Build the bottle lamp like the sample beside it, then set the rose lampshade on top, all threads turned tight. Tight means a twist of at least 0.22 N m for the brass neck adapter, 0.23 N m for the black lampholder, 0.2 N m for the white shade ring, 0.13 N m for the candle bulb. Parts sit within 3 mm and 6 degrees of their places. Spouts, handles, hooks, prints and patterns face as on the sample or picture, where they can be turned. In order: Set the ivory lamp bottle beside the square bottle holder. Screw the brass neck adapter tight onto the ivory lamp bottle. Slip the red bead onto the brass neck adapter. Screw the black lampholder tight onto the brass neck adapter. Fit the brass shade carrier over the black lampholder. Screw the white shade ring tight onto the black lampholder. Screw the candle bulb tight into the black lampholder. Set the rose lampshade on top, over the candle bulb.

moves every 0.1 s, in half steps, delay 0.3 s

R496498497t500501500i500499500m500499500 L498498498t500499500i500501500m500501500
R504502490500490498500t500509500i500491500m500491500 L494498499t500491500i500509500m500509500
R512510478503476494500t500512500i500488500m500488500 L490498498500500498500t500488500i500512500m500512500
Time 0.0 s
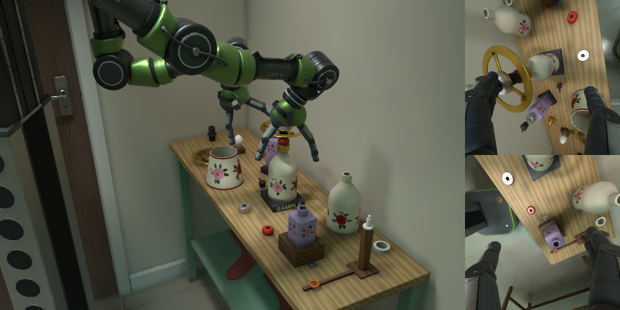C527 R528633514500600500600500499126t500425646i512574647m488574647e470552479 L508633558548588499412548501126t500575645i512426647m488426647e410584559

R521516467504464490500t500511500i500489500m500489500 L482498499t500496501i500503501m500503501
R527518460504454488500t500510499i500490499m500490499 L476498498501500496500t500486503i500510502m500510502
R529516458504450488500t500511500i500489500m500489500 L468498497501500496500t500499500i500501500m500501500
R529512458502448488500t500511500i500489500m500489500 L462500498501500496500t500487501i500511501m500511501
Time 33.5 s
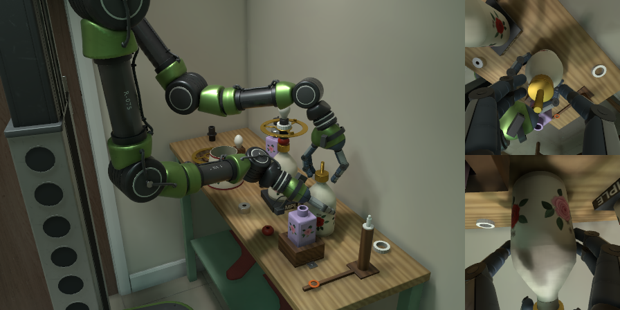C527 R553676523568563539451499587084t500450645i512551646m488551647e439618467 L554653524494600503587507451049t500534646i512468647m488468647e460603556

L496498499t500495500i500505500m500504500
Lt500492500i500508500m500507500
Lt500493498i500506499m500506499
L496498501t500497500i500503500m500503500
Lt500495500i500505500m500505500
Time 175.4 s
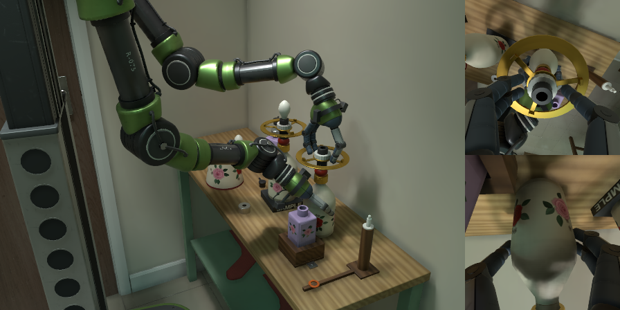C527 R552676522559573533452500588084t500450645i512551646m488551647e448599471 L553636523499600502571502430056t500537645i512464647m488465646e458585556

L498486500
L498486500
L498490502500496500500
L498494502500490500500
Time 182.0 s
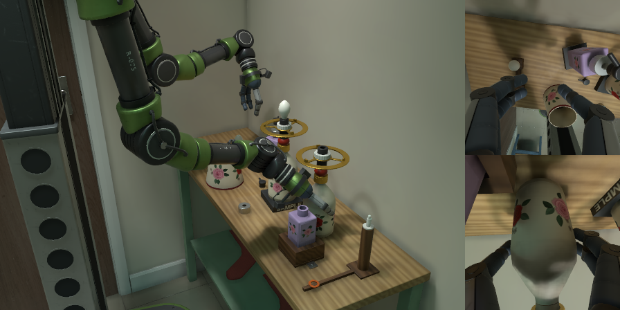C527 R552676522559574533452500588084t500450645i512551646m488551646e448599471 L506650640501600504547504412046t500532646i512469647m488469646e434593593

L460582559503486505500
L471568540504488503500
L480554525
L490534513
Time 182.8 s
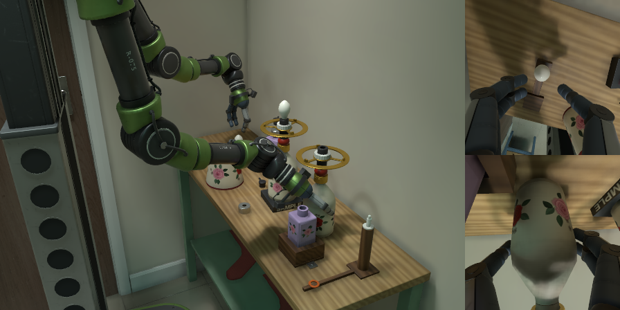C527 R552676522559574533452500588084t500450645i512551646m488551646e448599471 L497670654496600506557507418046t500532646i512469647m488469646e436590601

hold
hold
hold
L501496494
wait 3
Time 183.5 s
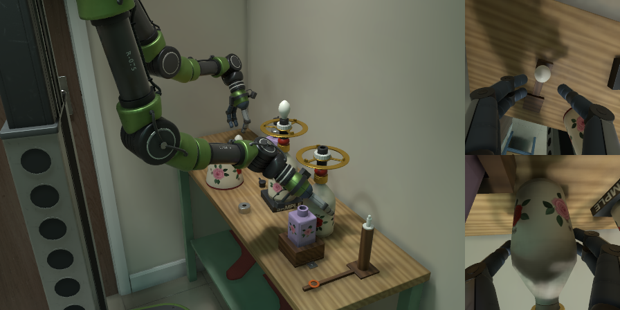C527 R552676522559574533452500588084t500450645i512551646m488551646e448599472 L497670654496600506557507418046t500532646i512469647m488469646e436590601

hold
L498520500
L498544502
L497564504
L497570506
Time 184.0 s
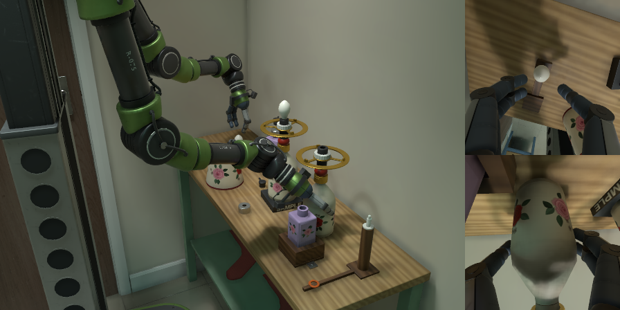C527 R552676522559574533452500588084t500450645i512551646m488551646e448599472 L497672654496600506557507418046t500532646i512469647m488469646e436590601

L497564504
L498552502
L496532499
hold
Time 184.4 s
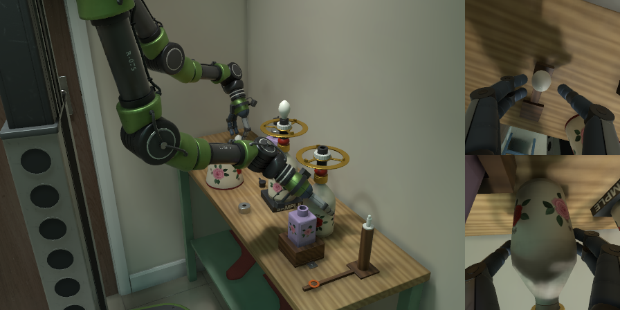C527 R552676522559574533452500588084t500450645i512551646m488551646e448599471 L497681655496600506557507418046t500532646i512469647m488469646e439587606

hold
hold
hold
Lt500495500i500504500m500504500
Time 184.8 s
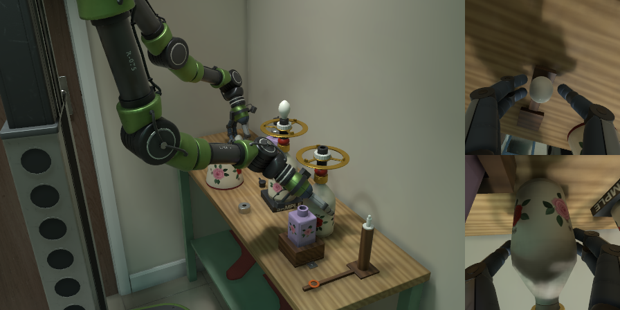C527 R552676522559574533452500588084t500450645i512551646m488551646e448599471 L497686655496600506557507418046t500532646i512469647m488469646e441585609

L500498498t500494500i500505500m500505500
Lt500494500i500505500
Lt500495500i500505500m500505500
Li500505500m500505500
Lt500493498i500505499m500504499
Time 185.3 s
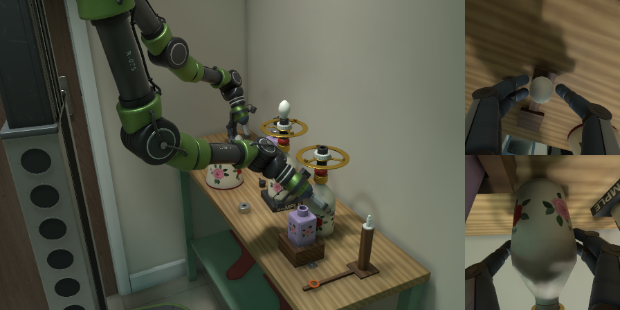C527 R552676522559574533452500588084t500450645i512551646m488551646e448599471 L497686655496600506557507418037t500527646i512473647m488473646e442585609

Lt500499500i500502500m500502500
L498496498t500497499i500502500
L498490498t500494498i500504499m500504499
L499482496t500493498i500505499m500505499
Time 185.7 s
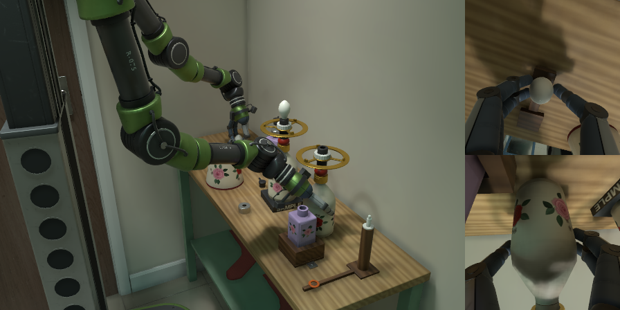C527 R552676522559574533452500588084t500450645i512551646m488551646e448599471 L497686655496600506557507418030t500523645i512477647m488476646e442585609

hold
Lt500495499
L498492498t500496499
Li500504499m500504499
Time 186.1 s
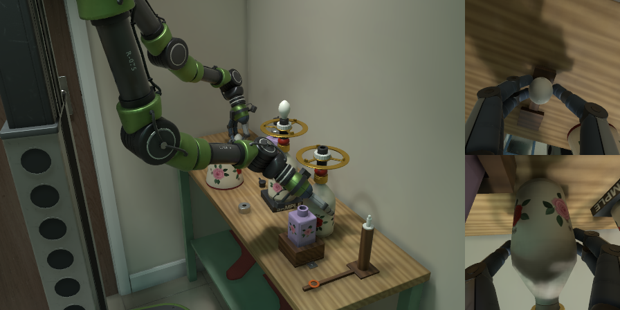C527 R552676522559574533452500588084t500450645i512551646m488551646e448599471 L497684655496600506557507418028t500522645i512477647m488477646e441586608

Lt500497499i500503499m500503499
hold
hold
R498500498 L498492498e503492505
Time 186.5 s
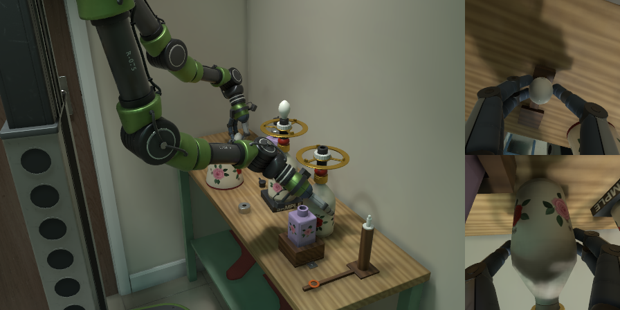C527 R552676522559574533452500588084t500450645i512551646m488551646e448599471 L497684655496600506557507418028t500522645i512477647m488477646e440586607

Re507484505 L498484498t500496499e503482505
Re513472510 L498472498t500495499i500504499m500504499e505470505
Re518460513 L498462498e503462505
Re522452518 L498456498e503454505
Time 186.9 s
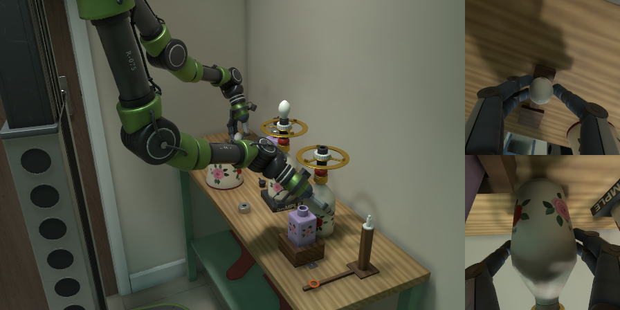C527 R552676522559574533452500588084t500450645i512551646m488551646e448598472 L497683655496600506557507418028t500523645i512478646m488477646e440586607

Re525448520 L498452498t500496499e504450503
Re527446520 L499452496e504450503
Re525450520 L498456498i500503499m500503499e504454503
R498498498e522460518 L499464496t500497499e504464503
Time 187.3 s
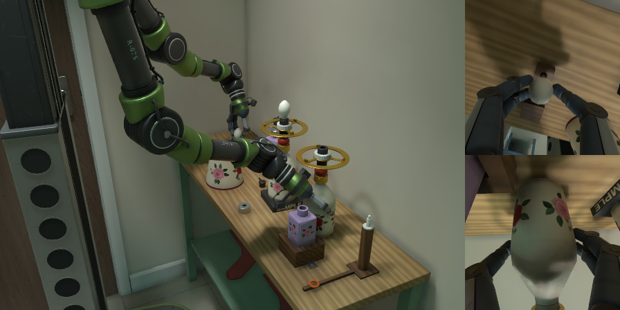C527 R552676522559573533452500588084t500450645i512551646m488551646e451591474 L497676655496600506557507418028t500522645i512478646m488477646e440579607

Re515474510 L498476498e504474503
hold
Lt500496499
Lt500495499i500504499m500504499
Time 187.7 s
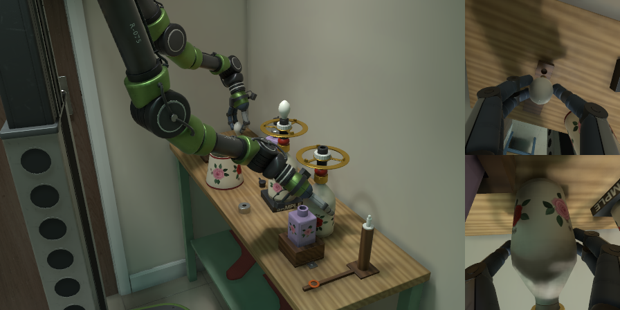C527 R552676522559574533452500588084t500450645i512551646m488551646e455584477 L497671655496600506557507418028t500523645i512478646m488477646e440574607

Lt500494499
hold
Lt500495499
Lt500496499
L501482492t500497499i500503499m500502499
